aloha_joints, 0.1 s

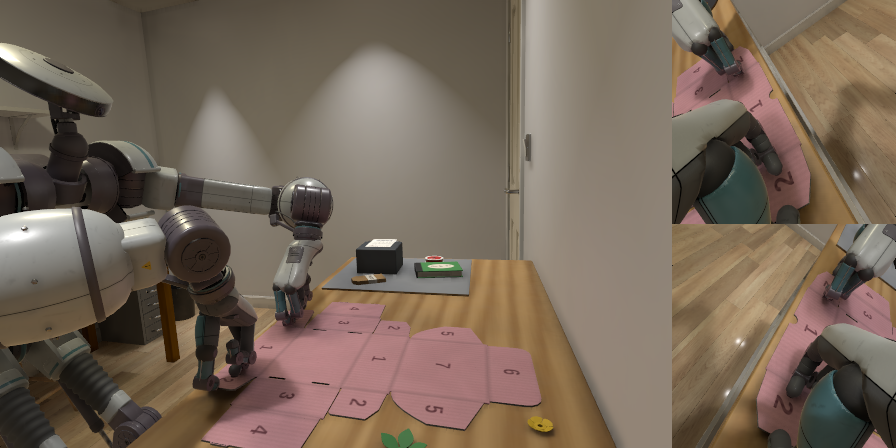R joints 104 56 -74 108 97 -74 -41, 655 -206 11, 0 -21 -98, 1 98 -21, 24, tips 25 26 135, 25 85 134, 8 54 85. L joints 104 43 -75 108 90 -75 -29, 656 75 10, 0 21 -98, 0 98 21, 23, tips 25 -26 135, 26 -83 134, 9 -55 83. Torso joints 363. Base. Camera 1033 -727 351, -32 93 -16, 95 32 -6
[1.817, 0.754, -1.306, 1.885, 1.569, -1.301, -0.498, 0.19, 0.025, -0.026, 0.135, 0.026, -0.083, 0.134, 0.009, -0.055, 0.083, 1.812, 0.985, -1.299, 1.893, 1.686, -1.288, -0.715, 0.20, 0.025, 0.026, 0.135, 0.025, 0.085, 0.134, 0.008, 0.054, 0.085, 0.363, 0.000, 0.000, 0.000]

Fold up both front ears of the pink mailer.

[1.843, 0.729, -1.322, 1.884, 1.554, -1.333, -0.465, 0.18, 0.024, -0.029, 0.133, 0.025, -0.086, 0.134, 0.009, -0.054, 0.087, 1.838, 0.962, -1.314, 1.900, 1.663, -1.319, -0.673, 0.18, 0.024, 0.029, 0.133, 0.025, 0.086, 0.135, 0.008, 0.054, 0.088, 0.364, 0.000, 0.000, 0.000]
